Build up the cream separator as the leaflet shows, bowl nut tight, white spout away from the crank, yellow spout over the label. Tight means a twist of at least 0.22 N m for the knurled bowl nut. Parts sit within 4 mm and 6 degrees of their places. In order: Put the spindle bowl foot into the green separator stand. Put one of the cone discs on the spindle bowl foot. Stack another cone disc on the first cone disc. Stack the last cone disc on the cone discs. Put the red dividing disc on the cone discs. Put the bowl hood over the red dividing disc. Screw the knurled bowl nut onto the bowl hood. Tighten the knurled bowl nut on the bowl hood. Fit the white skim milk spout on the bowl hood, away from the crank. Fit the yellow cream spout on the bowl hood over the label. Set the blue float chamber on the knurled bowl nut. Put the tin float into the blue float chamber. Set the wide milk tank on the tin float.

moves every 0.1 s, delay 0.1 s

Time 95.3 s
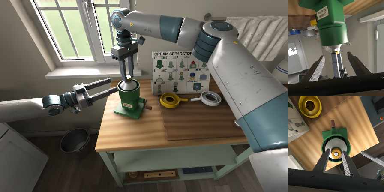C542 R476590380500600500442500419042e550531339 L458591369583500555445500583080e344559277

R501499499500500500460
R501499499500500500460
R501499498500500500460
hold
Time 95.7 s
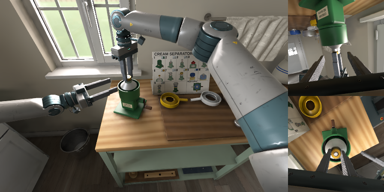C542 R476590380500600500442500419033e550531339 L458591369583500555445500583080e344559277

hold
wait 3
L502499499
L503499499
hold
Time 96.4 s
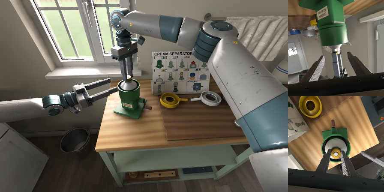C542 R476590380500600500442500419033e550531339 L458591369583500555445500583080e344559277

hold
hold
hold
R501500499500508500500
R501500499500519500500e497498499
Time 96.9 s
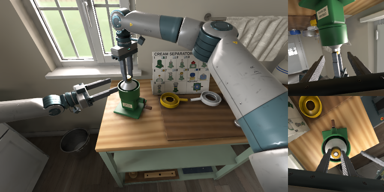C542 R476590380500600500442500419033e550531339 L458591369583500555445500583080e344560277

R501500499500537500500
R501500499500553500500
R501500499500565500500
R501500499500571500500
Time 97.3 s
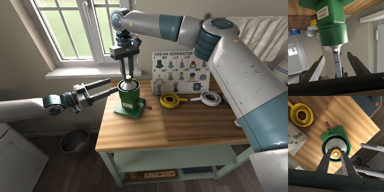C542 R475590380500600500416500446033e550530339 L458591369583500555445500583080e344560277

R501500499500573500500e497491497
R501500499500574500500
R501500499500574500500
R501500499500575500500
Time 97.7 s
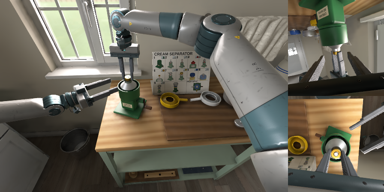C542 R475590380500600500402500520033e550527338 L458591369583500555445500583080e344560277

R501500499500574500500
R501500499500574500500
R501500499500574500500
R501500499500575500500e496490496
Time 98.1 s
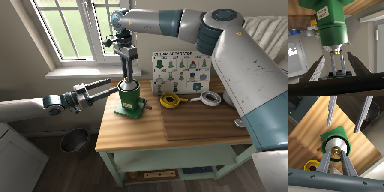C542 R475591380500600500444500583033e549524337 L458591369583500555445500583080e344560277

R501500499500575500500
R501500499500574500500
R501500499500574500500
R502500499500574500500
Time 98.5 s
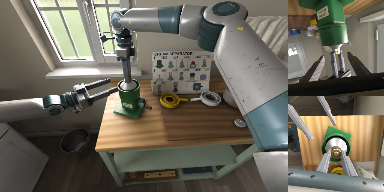C542 R475591380500600500520500598033e549521336 L458591369583500555445500583080e344560277

R502500499500574500500e494488495
R502500499500574500500
R502500499500574500500
R501500499500575500500
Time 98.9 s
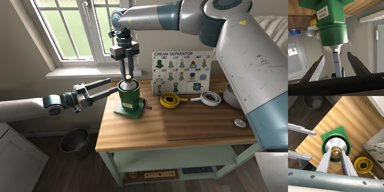C542 R475591380500600500583500556033e548517335 L458591369583500555445500583080e344560277

R501500499500575500500
R501500499500575500500e488486493
R501500499500574500500
R502500500500574500500
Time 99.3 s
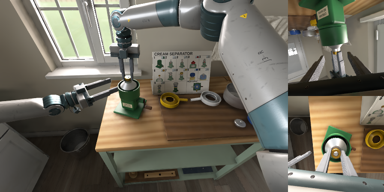C542 R475591380500600500598500481033e546512333 L458591369583500555445500583080e344560277

R502500500500574500500
R502500500499574500500
R502500500500574499500
R502500499500574499500
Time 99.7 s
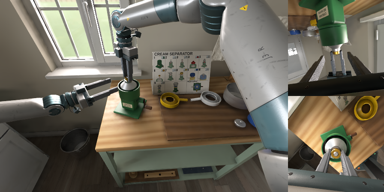C542 R475591380499600500556500417033e544507330 L458591369583500555445500583080e345560277

R502500499500574499500e481486489
R502500499500572499500
R502499499500560499500
R502499499499544499510
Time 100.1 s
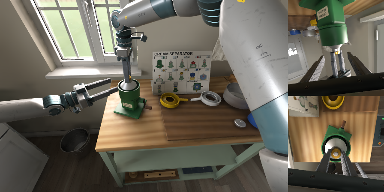C542 R475591380499600500483500402033e540502326 L458591369583500555445500583080e345560277

R502499499500526500509
R502499499500513500500
hold
R501499499500500500500
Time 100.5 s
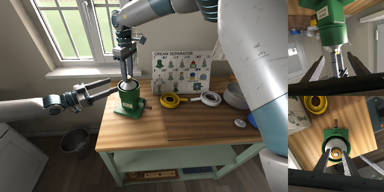C542 R476591380500600500454500411042e537500324 L458591369583500555445500583080e344560277

R501499499500492500500
R501499499500481500500 L501499499
R502499499500464500500
R502499499500447500500
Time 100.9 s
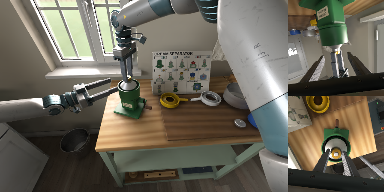C542 R476591380500600500463500407042e537500325 L458591369583500555445500583080e345560277

R502499498500435500500
R501499499500429501500
R501499499500427501500
R501499499500426501500
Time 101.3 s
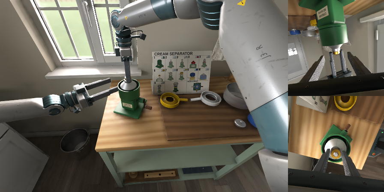C542 R476591380500600499528499404042e541504328 L458591369583500555445500583080e344560277

R501499499501426501500
R501499499501426501500e507517510
R501499499501426501500
R501499498500426500500
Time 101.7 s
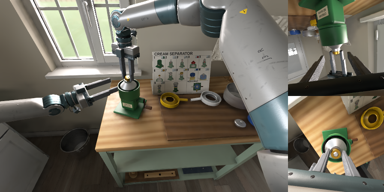C542 R476591380500600500587500451042e545509331 L458591369583500555445500583080e344560277

R502500499500426500500
R502500499500426500500
R502499499500426501500
R501499499500426501500e503516506
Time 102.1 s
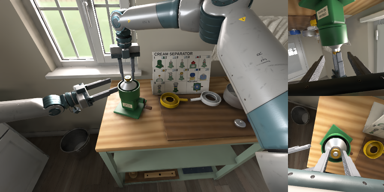C542 R476591380500600500596500527042e547514333 L458592369583500555445500583080e344560277

R501499499500426501500
R501499499501426501500
R501499499501426501500
R502499499500426500500
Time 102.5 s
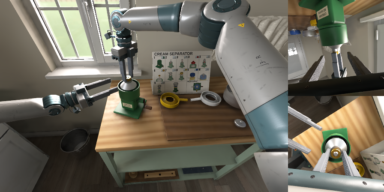C542 R476591380500600500549500587042e548518335 L458591369583500555445500583080e344560277

R501499498500426500500
R501499499500426500500
R501500499500426501500e499512504
R501499499500426501500
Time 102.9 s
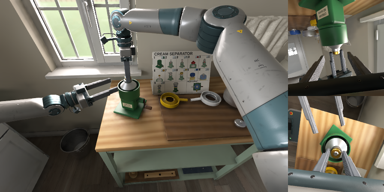C542 R476591380500600500474500596042e549523337 L458591369583500555445500583080e344560277

R502499499500426501500
R501499498500426500500
R501499498501426500500
R501499499501426500500
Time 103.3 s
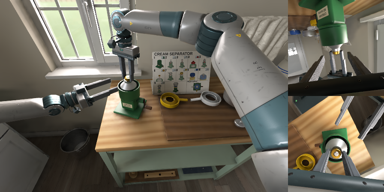C542 R476591380500600499413500550042e550526338 L458591369583500555445500583080e344560277

R501499499500426501500
R502500499500426500500
R502499499500426500500e497509502
R502499499501428500500
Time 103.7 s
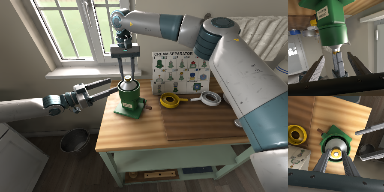C542 R475591380500600500403500474042e550529339 L458591369583500555445500583080e344560277

R502499499500440500500
R501499499500456500500
R501499499500474500500
hold
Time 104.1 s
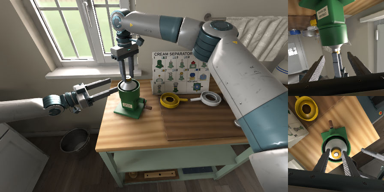C542 R476591380500600499436500423042e550531339 L458592369583500555445500583080e344560277

hold
hold
hold
hold
R501499499500500501460
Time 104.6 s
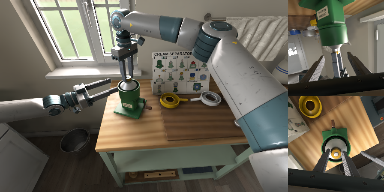C542 R476591380500600500442500419042e550531339 L458592369583500555445500583080e344560277

R501499499500500501460
R501499499500500500467
hold
hold
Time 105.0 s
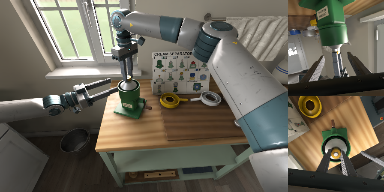C542 R475591380500600499442499419032e550532339 L458592369583500555445500583080e344560277

hold
R502499499
hold
hold
hold
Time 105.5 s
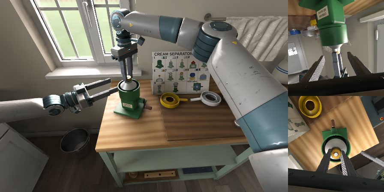C542 R476591380500600499442500419032e550531339 L458592369583500555445500583080e344560277

hold
R502500499500508500500 L508499503
R502500499500519500500 L514499508
R502501499500537500500 L521499512
R502501499500553500500 L524499514
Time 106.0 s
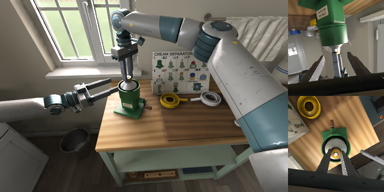C542 R476591380500600500437500422032e550531339 L460591370583500555445500583080e345560279

R501501499500565500500e497493498 L524499515
R501501499500571500500 L524499515
R501501499500573499500 L524499515
R501500499500574499500 L525500515
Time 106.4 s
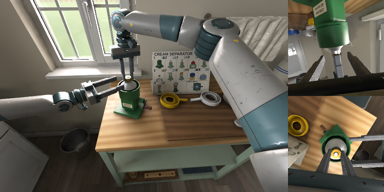C542 R475591380500600500404499472032e550529339 L466591374583500555445500583080e349563285

R502500499500574500500 L525499515
R502500499500575500500 L525500515e519507522
R502500499500575500500 L523499513
R502500499500575500500e495490497 L520498511
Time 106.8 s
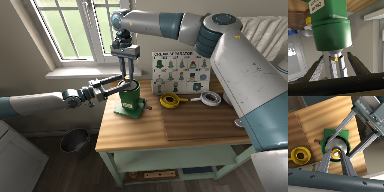C542 R475591380500600500412500547032e550527338 L474592379583500555445500583080e354566290

R502500499500574499500 L514498507
R502500499500574499500
R502500499499574499500
R502500499500574499500
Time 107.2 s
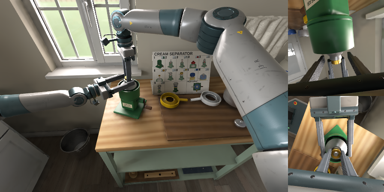C542 R475591380499600500471500596032e550523337 L478591382583500555445500583080e358567294

R502500499500574499500e494489495
R502500499500574499500
R502500499500574499500
R502500499499575499500
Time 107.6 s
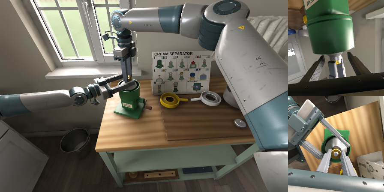C542 R475591380499600500547500588032e549519336 L478591382583500555445500583080e358567294

R502500499499575499500e490488494
R502500498499575499500
R502500498500574499500
R502500498500574499500
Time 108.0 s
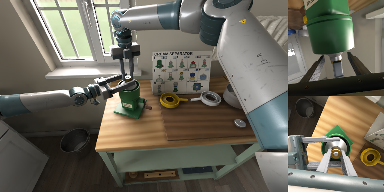C542 R475591380499600500596501529032e547515334 L478591382583500555445500583080e358567294

R502500498499574499500
R502500499499574499500
R502500499499574500500
R501500499499574499500e485487491
